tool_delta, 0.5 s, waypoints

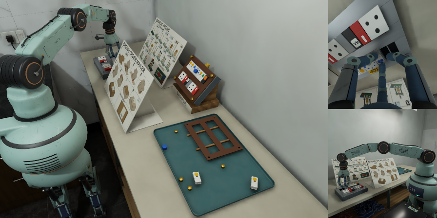R -333 723 1431, 0 100 -1, 55 1 84, 24, tips 0 -20 147, 17 10 147, -18 10 148. Base. Camera 792, 0 64 77, 100 0 0

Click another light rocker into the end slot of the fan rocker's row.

R349508395499502490515t500492499i507504500m494505499 B500500500
